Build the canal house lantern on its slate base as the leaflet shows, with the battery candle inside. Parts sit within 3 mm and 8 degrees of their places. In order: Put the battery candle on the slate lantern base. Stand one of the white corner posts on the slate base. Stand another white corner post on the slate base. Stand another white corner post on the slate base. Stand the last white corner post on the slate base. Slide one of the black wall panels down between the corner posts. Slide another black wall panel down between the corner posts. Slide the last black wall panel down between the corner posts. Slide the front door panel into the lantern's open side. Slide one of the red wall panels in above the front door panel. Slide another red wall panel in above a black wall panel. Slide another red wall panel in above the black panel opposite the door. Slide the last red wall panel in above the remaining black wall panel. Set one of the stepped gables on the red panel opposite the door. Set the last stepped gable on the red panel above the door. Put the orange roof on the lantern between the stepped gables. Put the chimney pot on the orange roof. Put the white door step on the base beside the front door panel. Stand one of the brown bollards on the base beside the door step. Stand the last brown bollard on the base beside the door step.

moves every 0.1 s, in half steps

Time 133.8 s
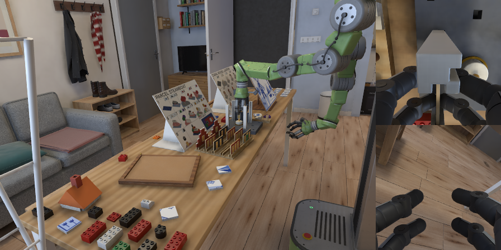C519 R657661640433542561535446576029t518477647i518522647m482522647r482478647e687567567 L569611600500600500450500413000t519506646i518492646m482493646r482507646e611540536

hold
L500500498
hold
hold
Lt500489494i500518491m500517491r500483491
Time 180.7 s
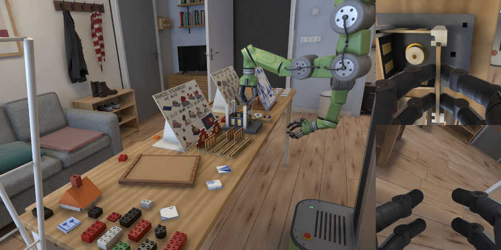C519 R657661640433542561535446576029t518477647i518522647m482522647r482478647e687566568 L574593583498600501587502451000t519506646i518492646m482493647r482507646e620541520

L502530498
L502516498500502500500
L502506498
hold
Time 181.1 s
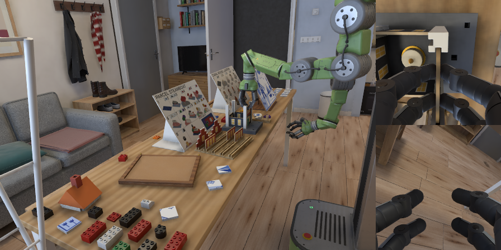C519 R657661640433542561535446576029t518477647i518522647m482522647r482478647e687566568 L574597583498600501587502450000t519506646i518492646m482493647r482507646e620543520

hold
Li500523487m500523488r500478488
Lt500492497i500511495m500511495r500489495
Lt500501500i500501500m500500501r500499500
Li500499500m500499500r500501500
Lt500502500i500499500m500499500r500501500
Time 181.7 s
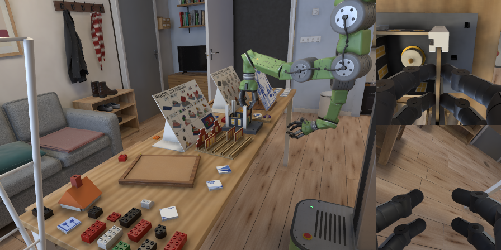C519 R657661640433542561535446576029t518477647i518522647m482522647r482478647e688566568 L574597583498600501587502450002t519509647i518491647m482491648r482509647e620543520

Lt500501499i500498499m500498499r500502499
Lt500503499i500497499m500497499r500503499
Lt500505500i500495500m500494500r500506500
Lm500496499r500504500
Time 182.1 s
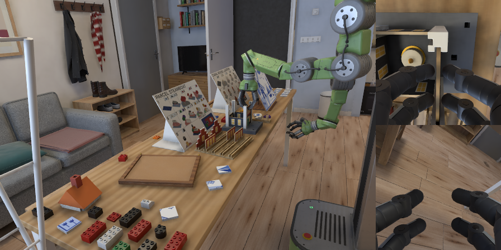C519 R657661640433542561535446576029t518477647i518522647m482522647r482478647e688566568 L574597583498600501587502450009t519512646i518487646m482487647r482513646e620543520

Li500498501m500497500
Lr500501500
L502492498
L502478498
L502462498
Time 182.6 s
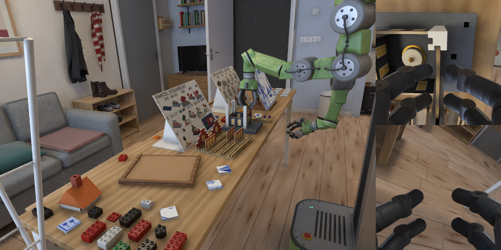C519 R657661640433542561535446576029t518477647i518522647m482522647r482478647e688566568 L574595582498600501587502450012t519514647i518486647m482486647r482514646e620542520

L500446500
L500440496
L497438492500500498500
L491444475
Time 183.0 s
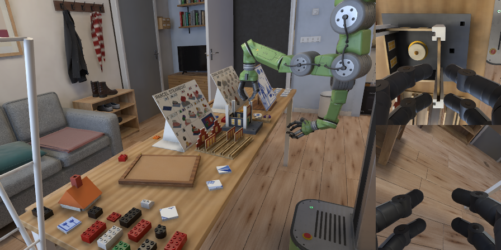C519 R657661640433542561536446576029t518477647i518522647m482522647r482478647e688566568 L573583582498600501587502450012t519514647i518486647m482486647r482514646e619535520

L481452456500502500500
L468470429500504500500
L455486405498506498500
L449510391498506498500
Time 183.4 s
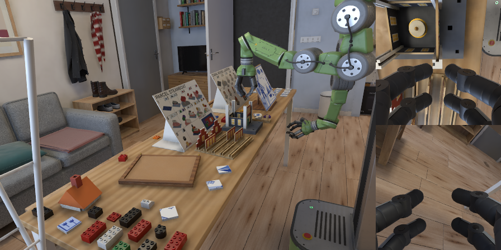C519 R657661640433542561535446576029t518477647i518522647m482522647r482478647e687566568 L567576568499600501585502448012t519514647i518486647m482486647r482514646e619533513

L447534387498504498500
L452556397498504500500
L460574412498506500500
L470582435
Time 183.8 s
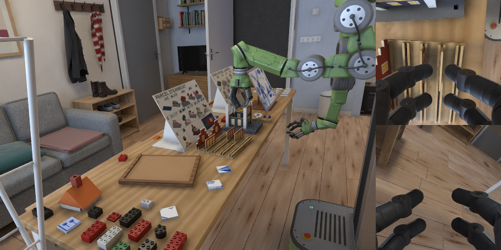C519 R657661640433542561535446576029t518477647i518522647m482522647r482478647e688566568 L556587546500600501583501444012t519514647i518486647m482486647r482514646e619540504

L481584460498502500500
L491570479
L497550490
L502526498
